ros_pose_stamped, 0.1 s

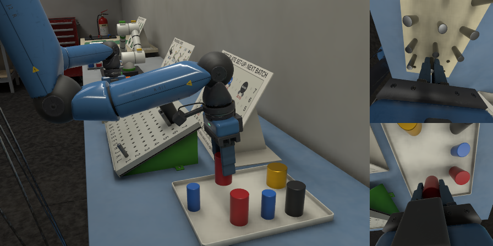R 450 -424 100, 9 -3 -100, -35 -94 0, 39. L 531 315 46, -5 -14 -99, 94 -34 0, 11. Base. Camera -27 -945 474, 54 76 -36, 81 -59 -4
right_pose: {position: {x: 0.4501, y: -0.4242, z: 0.1003}, orientation: {x: 0.983, y: -0.176, z: 0.048, w: 0.007}}
right_gripper: {position: 0.0393}
left_pose: {position: {x: 0.5310, y: 0.3153, z: 0.0459}, orientation: {x: 0.817, y: 0.572, z: -0.061, w: 0.043}}
left_gripper: {position: 0.0109}
base: {forward: 0.0000, left: 0.0000, turn_left: 0.000}

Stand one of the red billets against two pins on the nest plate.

right_pose: {position: {x: 0.4499, y: -0.4240, z: 0.1013}, orientation: {x: 0.983, y: -0.176, z: 0.049, w: 0.007}}
right_gripper: {position: 0.0004}
left_pose: {position: {x: 0.5312, y: 0.3153, z: 0.0596}, orientation: {x: 0.817, y: 0.572, z: -0.062, w: 0.043}}
left_gripper: {position: 0.0000}
